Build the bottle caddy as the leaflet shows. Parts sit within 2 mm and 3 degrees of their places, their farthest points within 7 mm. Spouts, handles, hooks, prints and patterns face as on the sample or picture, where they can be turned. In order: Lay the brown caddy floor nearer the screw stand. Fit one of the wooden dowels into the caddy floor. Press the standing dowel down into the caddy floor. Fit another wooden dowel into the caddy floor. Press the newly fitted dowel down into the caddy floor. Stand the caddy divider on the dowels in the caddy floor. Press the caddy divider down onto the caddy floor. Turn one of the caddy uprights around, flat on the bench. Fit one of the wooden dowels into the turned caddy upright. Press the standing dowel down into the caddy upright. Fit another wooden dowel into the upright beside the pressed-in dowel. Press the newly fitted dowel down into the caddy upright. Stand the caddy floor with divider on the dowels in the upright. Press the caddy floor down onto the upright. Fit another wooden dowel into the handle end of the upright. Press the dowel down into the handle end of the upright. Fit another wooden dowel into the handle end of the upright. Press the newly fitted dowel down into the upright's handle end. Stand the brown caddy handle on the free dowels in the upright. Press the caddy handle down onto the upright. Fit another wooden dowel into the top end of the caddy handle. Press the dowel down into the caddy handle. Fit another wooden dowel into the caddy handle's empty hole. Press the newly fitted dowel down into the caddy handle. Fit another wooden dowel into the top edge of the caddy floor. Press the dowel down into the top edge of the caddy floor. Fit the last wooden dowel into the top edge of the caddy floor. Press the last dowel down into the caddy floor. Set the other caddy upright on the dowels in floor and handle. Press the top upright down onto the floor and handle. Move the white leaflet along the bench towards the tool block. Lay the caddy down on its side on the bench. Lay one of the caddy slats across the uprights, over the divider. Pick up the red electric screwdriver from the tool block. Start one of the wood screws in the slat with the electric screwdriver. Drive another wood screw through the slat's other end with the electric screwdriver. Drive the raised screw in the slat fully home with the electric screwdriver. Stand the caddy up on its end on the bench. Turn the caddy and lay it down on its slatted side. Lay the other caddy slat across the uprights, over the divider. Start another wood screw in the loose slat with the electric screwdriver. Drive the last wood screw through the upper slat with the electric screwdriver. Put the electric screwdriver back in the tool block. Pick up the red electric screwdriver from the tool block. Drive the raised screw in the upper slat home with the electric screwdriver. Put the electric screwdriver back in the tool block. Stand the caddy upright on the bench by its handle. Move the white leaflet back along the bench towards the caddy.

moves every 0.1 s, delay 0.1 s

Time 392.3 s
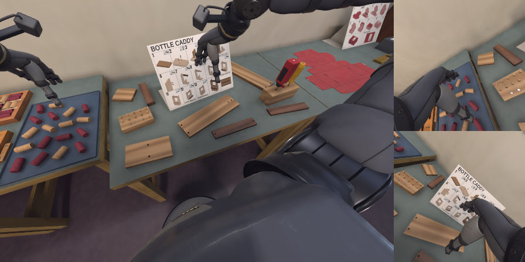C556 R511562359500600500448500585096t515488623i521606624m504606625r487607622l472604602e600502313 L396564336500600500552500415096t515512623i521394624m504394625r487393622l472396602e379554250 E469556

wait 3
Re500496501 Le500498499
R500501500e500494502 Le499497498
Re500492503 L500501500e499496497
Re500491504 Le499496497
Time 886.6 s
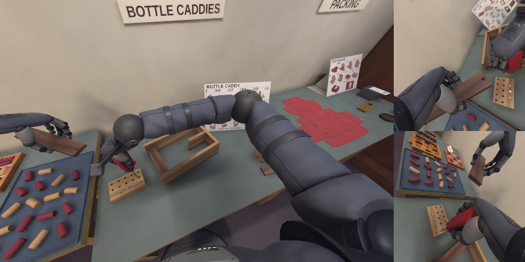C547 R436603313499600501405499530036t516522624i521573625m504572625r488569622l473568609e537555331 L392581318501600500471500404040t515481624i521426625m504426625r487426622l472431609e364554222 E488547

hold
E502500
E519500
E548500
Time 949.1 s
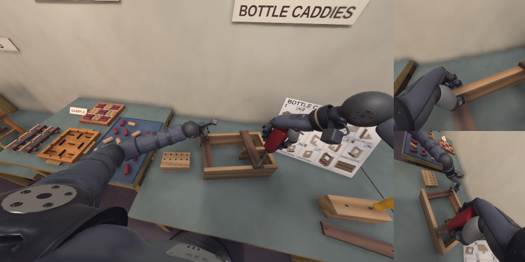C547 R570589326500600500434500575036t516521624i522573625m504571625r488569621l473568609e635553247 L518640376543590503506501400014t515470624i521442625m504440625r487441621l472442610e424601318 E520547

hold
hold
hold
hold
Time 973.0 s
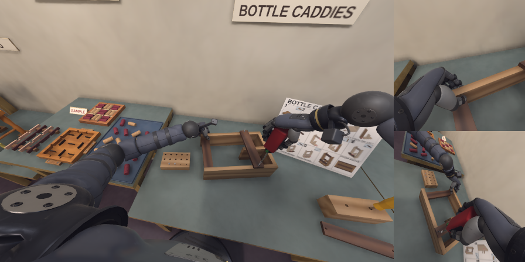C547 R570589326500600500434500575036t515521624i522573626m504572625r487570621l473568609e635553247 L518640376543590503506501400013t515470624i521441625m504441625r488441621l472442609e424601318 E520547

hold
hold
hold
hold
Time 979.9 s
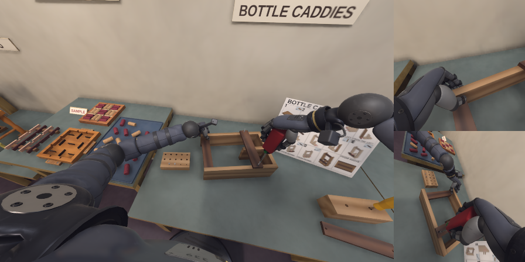C547 R569590326500600500434500575036t516521624i522573625m504571625r488569622l473568609e635553247 L518640376543590503506501400013t515470624i521441625m504441625r487441621l472442610e424601318 E520547

Rt501535488i498478494m501490497
hold
hold
hold
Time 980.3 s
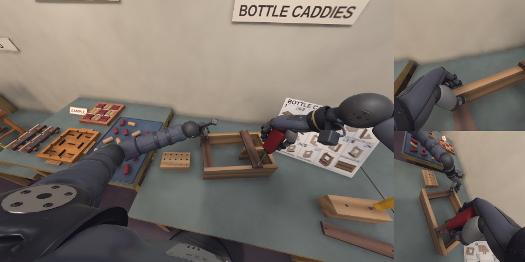C547 R569590326500600500434500575036t516521624i521573625m504571625r488569622l473568609e635553247 L518640376543590503506501400013t515470624i521441625m504441625r487441621l472442610e424601318 E520547

hold
R500501500
R500499500
R500498500
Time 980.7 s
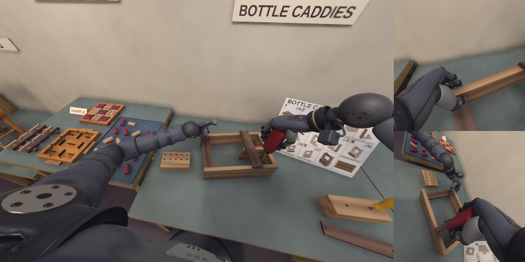C547 R569590326500600500434500575036t516521624i521573625m504571625r488569622l473568609e635553247 L518640376543590503506501400013t515470624i521441625m504441625r487441621l472442610e424601318 E520547

R500497500 Ll501502499
hold
hold
R500498500t500535488
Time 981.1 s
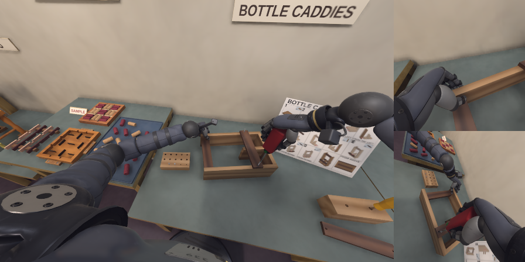C547 R569590326500600499434500575036t516521624i520573625m504571625r488569622l473568609e635553247 L518640376543590503506500400013t515470624i521441625m504441625r487441621l472442609e424601318 E520547

hold
hold
hold
R501499500
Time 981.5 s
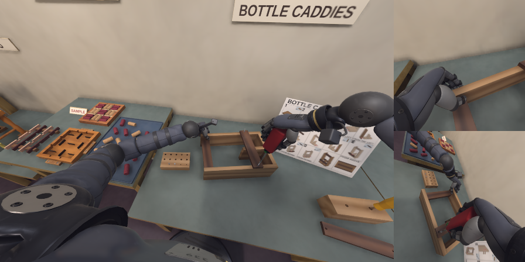C547 R569590326500600499434500575036t516521624i520573625m504571625r488569622l473568609e635553247 L518640376543590503506500400013t515470624i521441625m504441625r487441621l472442609e424601318 E520547

R502499500
R504499500
R504498500
R504499500
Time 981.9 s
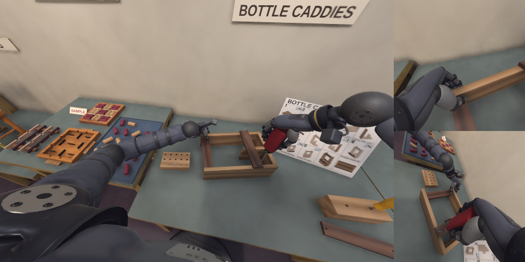C547 R570589326500600500434500575036t516521624i520573625m504571625r488569622l473568609e635553246 L518640376543590503506500400013t515470624i521441625m504441625r487441621l472442609e424601318 E520547

R503500500
hold
R499500499
hold
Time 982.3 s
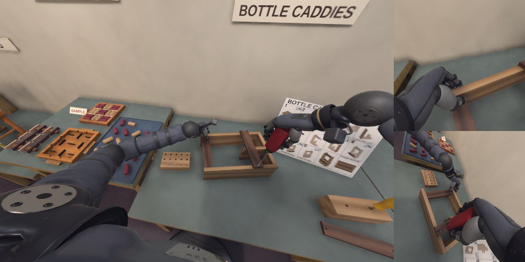C547 R571589326500600500434500575036t516521624i520573625m504571625r488569622l473568609e635553246 L518640376543590503506501400013t515470624i521441625m504441625r487441621l472442609e424601318 E520547

R499500500
hold
hold
hold
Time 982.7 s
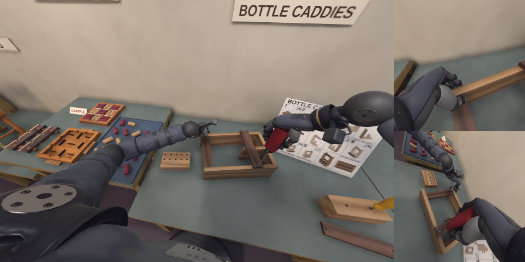C547 R571589326500600500434500575036t516521624i520573625m504571625r488569622l473568609e635553246 L518640376543590503506501400013t515470624i521441625m504441625r487441621l472442609e424601318 E520547

R499502500
R498503500
R498505499
R498506499
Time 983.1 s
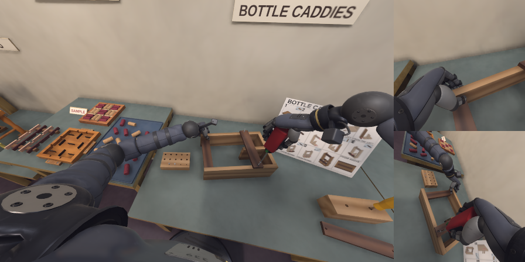C547 R570590326500600500434500575036t516521624i520573625m504571625r488569622l473568609e635553247 L518640376543590503506501400013t515470624i521441625m504441625r487441621l472442609e424601318 E520547

Lt500484495r500501500l502501500
R500505500
hold
hold
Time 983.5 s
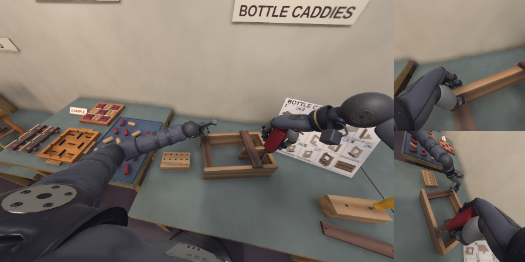C547 R570590326500600500434500575036t515521624i520573625m504571625r488569622l473568609e635553247 L518640377543590503506501400013t515469624i521441625m504441625r487440621l473441610e424601318 E520547

hold
hold
hold
hold
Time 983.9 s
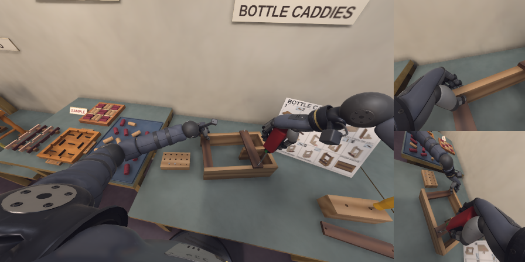C547 R570590326500600500434500575036t515521624i520573625m504571625r488569622l473568609e635553247 L518640377543590503506501400013t515469624i521441625m504441625r487440621l473441610e424601319 E520547

hold
R500503500
R500501500 Lr500502499l500502499
R501500501
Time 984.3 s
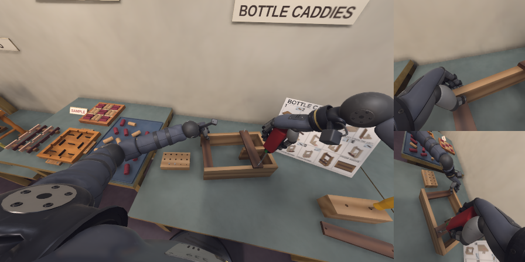C547 R569590326500600500434500575036t515521624i520573625m504571625r488569622l473568609e635553247 L518640376543590503506501400013t515470624i521441625m504441625r487440621l473442610e424601318 E520547

R501499501
R500499500
hold
hold
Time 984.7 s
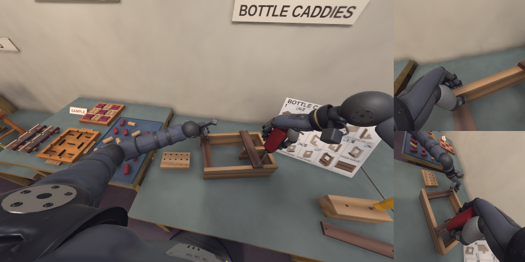C547 R569590326500600499434500575036t515521624i520573625m504571625r488569622l473568609e635553247 L518640376543590503506500400013t515470624i521441625m504441625r487441621l472442609e424601318 E520547

hold
Rt500534488i500478494r501494498
hold
hold
R498499500
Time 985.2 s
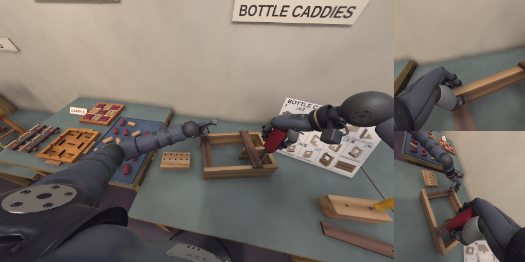C547 R569590326500600500434500575036t515521624i521573625m504571625r488569621l473568609e635553247 L518640376543590503506500400013t515470624i521441625m504441625r487441621l472442609e424601318 E520547

R497499500
R495499499
R495499499
R495499500e501496500
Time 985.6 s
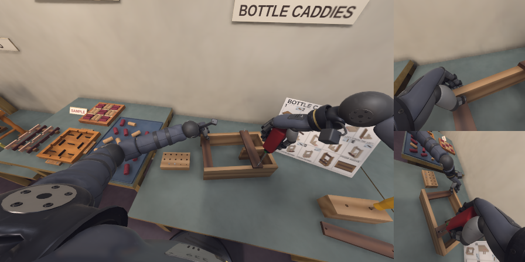C547 R568590325500600499434501575036t515521624i521573625m504571625r488570621l473568609e634553248 L518640376543590503506500400013t515470624i521441625m504441625r487441621l472442609e424601318 E520547

R495499500
R498499500
R501499500
hold
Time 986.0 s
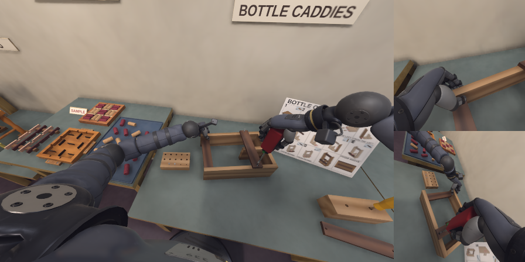C547 R567590326500600499434501575036t515521624i521573625m504571625r488570621l473568609e634552248 L518640376543590503506500400013t515470624i521441625m504441625r487441621l472442609e424601318 E520547

hold
hold
hold
hold
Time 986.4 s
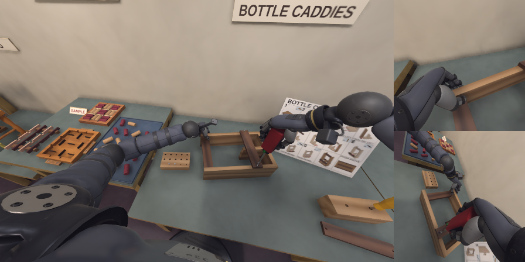C547 R567590326500600499434500575036t515521624i521573625m504571625r488570621l473568609e634552248 L518640376543590503506500400013t515470624i521441625m504441625r487441621l472442609e424601318 E520547

R501501500
R502502500
R504504500t502535488m500489496
R504505500 Lt501484495i499507498r500501500l502501500
hold
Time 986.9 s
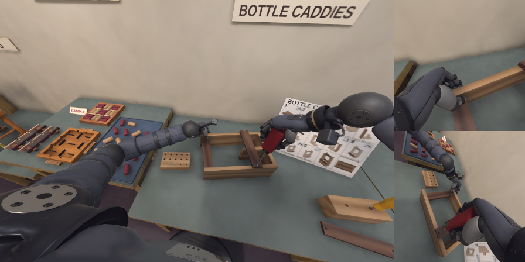C547 R568590326500600500434500575036t515521624i521573625m504571625r488569621l473568609e635553247 L518640377543590503506501400013t515469624i521441625m504441625r487440621l472442609e424601318 E520547

R502504500
hold
hold
hold
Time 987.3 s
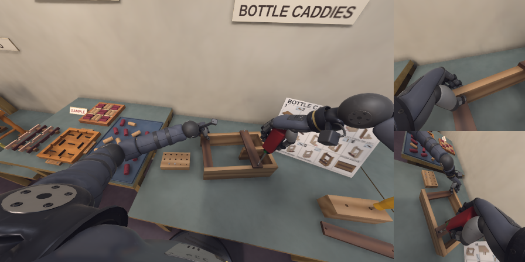C547 R569590326500600500434500575036t515521624i521573625m504571625r488569621l473568609e635553247 L518640376543590503506501400013t515469624i521441625m504441625r487440621l472441609e424601318 E520547

hold
hold
hold
hold
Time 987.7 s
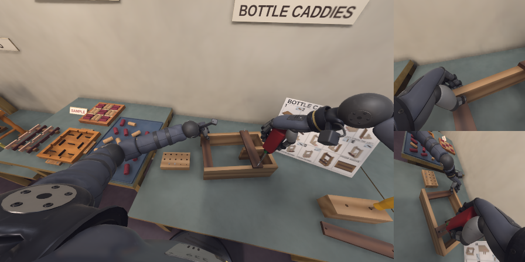C547 R569590326500600500434500575036t515521624i521573625m504571625r488569621l473568609e635553247 L518640376543590503506501400013t515469624i521441625m504441625r487440621l472441609e424601318 E520547

R500501500
R500499500
R500498500 Lr500502499l500501500
R500497500
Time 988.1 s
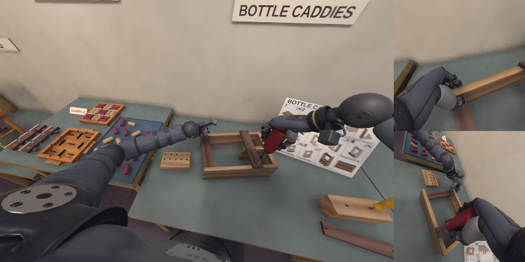C547 R569590326500600500434501575036t515521624i521573625m504571625r488569621l473568609e635553247 L518639376543590503506501400013t515469624i521441625m504441625r487440621l472441609e424601318 E520547

hold
R499497500
hold
Ll501502499
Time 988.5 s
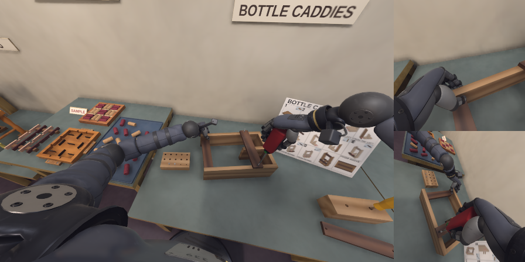C547 R569590326500600499434500575036t515521624i521573625m504571625r488569621l473568609e635552247 L518639376543590503506501400013t515470624i521441625m504441625r487440621l472441610e424601318 E520547

hold
hold
R501499500
R503499500m500490497r500495499
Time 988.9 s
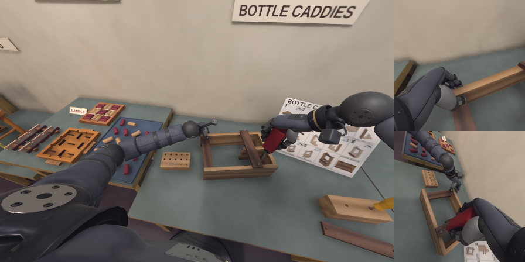C547 R569590326500600500434500575036t515521624i521573625m504571625r488569621l473568609e635552247 L518640376543590503506501400013t515470624i521442625m504441625r487441621l472442609e424601318 E520547

R504499500
R504498500
R504498500
R504499500
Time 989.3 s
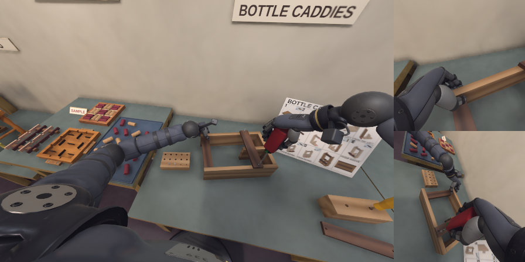C547 R570589326500600500434500575036t515521624i521573625m503571625r488569621l473568609e635553246 L518640376543590503506501400013t515470624i521442625m504441625r487441621l472442609e424601318 E520547

R501499500
R498499500
hold
hold
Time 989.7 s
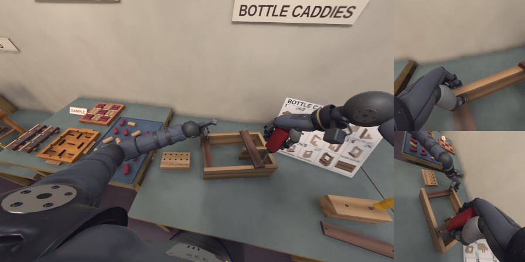C547 R571590326500600500434500575036t515521624i521573625m503571625r488569621l473568609e635553246 L518640376543590503506501400013t515470624i521442625m504441625r487441621l472442609e424601318 E520547

hold
hold
hold
R499501501
R498502501
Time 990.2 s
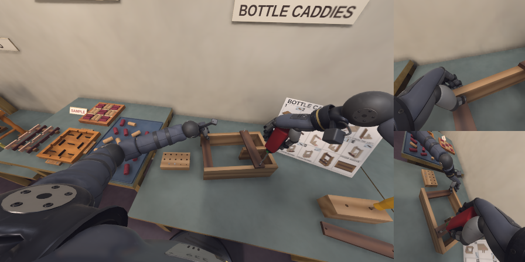C547 R571590326500600500434500575036t515521624i521573625m503571625r488569621l473568609e635553246 L518640376543590503506501400013t515470624i521442625m504441625r487441621l472442609e424601318 E520547

R497504501
R497505501
hold
hold
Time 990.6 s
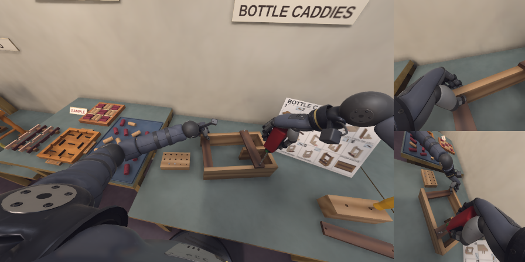C547 R570590327500600500434500575036t515521624i521573625m503571625r488570621l473568609e635553248 L518640377543590503506501400013t515469624i521441625m504441625r487440621l472442609e424601319 E520547

R500503500
hold
hold
Li500508497r501501500l501501500
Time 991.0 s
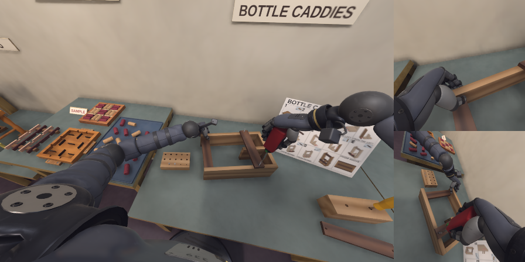C547 R570590327500600500434501575036t515521624i521573625m503571625r488570621l473568609e635553248 L518640376543590503506501400013t515469624i521441625m504441625r487440621l472442609e424601318 E520547

hold
hold
hold
hold
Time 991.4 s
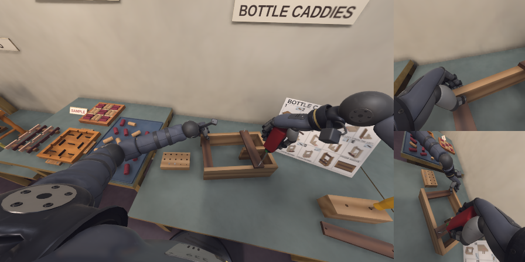C547 R570590326500600500434501575036t515521624i521573625m503571625r488570622l473568609e635553248 L518640377543590503506501400013t515470624i521442625m504441625r488440621l472442609e424601318 E520547

R500502501
R500501500
R500500500
R500498500
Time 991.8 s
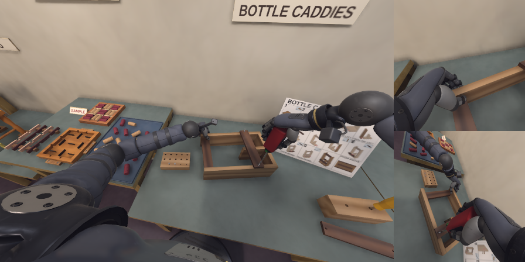C547 R570590326500600499434501575036t515521624i521573625m503571625r488570622l473568609e635553247 L518640376543590503506501400013t515470624i521442625m504441625r488440621l472442609e424601318 E520547

Rt503535488r500494498
hold
hold
hold
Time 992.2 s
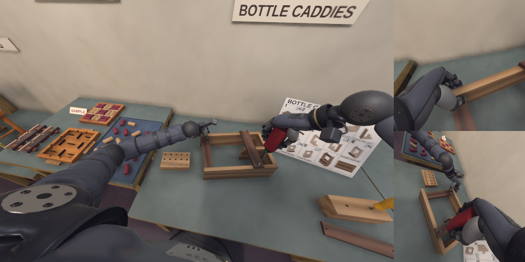C547 R570590326500600499434501575036t516521624i521573625m503571625r487569621l473568609e635553247 L518639376543590503506500400013t515470624i521442625m504441625r488440621l472442609e424601318 E520547

hold
R498499500
R497499499
R496499499
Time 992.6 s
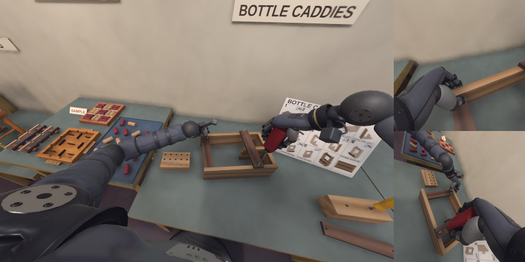C547 R569590326500600499434500575036t516521624i521573625m503571625r487569621l473568609e634553247 L518640376543590503506500400013t515470624i521442625m504441625r488440621l472442609e424601318 E520547

R495499499
R495499499
R495499499
R496499499
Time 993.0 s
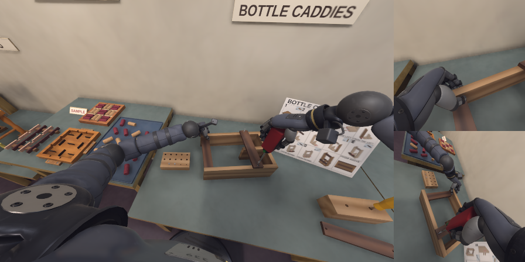C547 R567590326500600499434500575036t516521624i521573625m503571625r487569621l473568609e634553248 L518640376543590503506500400013t515470624i521442625m504441625r488440621l472442609e424601318 E520547

R496499499
R499499499
R501499500
hold
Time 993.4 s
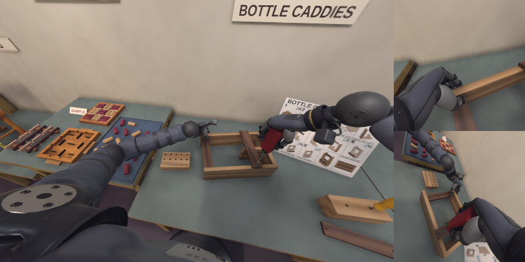C547 R567590326500600500434501575036t516521624i521573625m503571625r487569621l473568609e634553249 L518640376543590503506500400013t515470624i521442625m504441625r488440621l472442609e424601318 E520547

hold
hold
hold
hold
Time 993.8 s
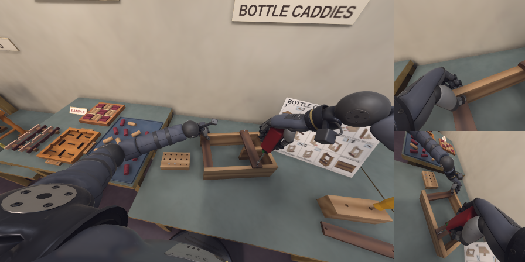C547 R567590326500600500434500575036t516521624i521573625m503571625r487569621l473568609e634553248 L518640376543590503506500400013t515470624i521442625m504441625r488440621l472442609e424601318 E520547

R502500499
R503502499
R504504500
R503503500
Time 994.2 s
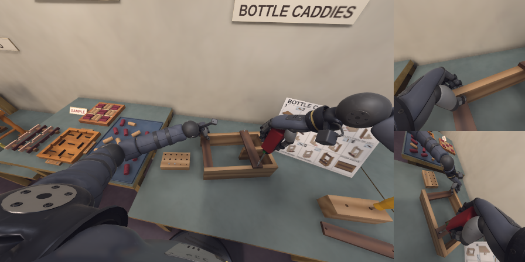C547 R568590326500600500434500575036t516521624i521573625m503571625r487569621l473568609e635553248 L518640376543590503506501400013t515470624i521442625m504441625r488440621l472442609e424601318 E520547

hold
R501502500
hold
hold
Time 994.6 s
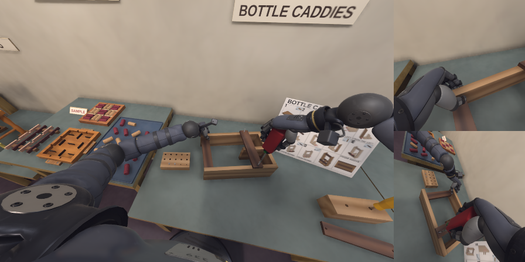C547 R569590326500600500434500575036t516521624i521573625m503571625r487569621l473568609e635553247 L518640376543590503506501400013t515470624i521442625m504441625r488440621l472442609e424601318 E520547

Rt501535488m501489496r500495499
hold
hold
hold
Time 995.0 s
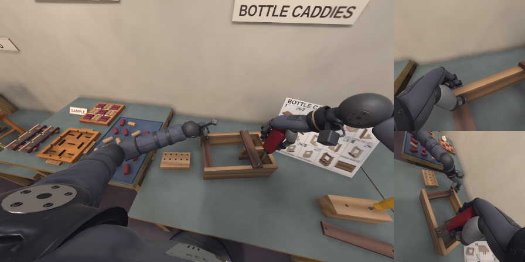C547 R569590326500600500434500575036t515521624i521573625m504571625r487569621l473568609e635553247 L518640376543590503506501400013t515470624i521442625m504441625r488440621l472442609e424601318 E520547

hold
R500500500
R500499500
R500497500
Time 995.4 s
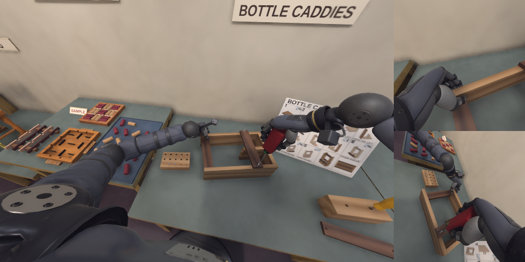C547 R569590326500600500434500575036t515521624i521573625m504571625r487569621l473568609e635553247 L518640376543590503506501400013t515470624i521442625m504441625r488440621l472442609e424601318 E520547

R499496500
hold
hold
hold
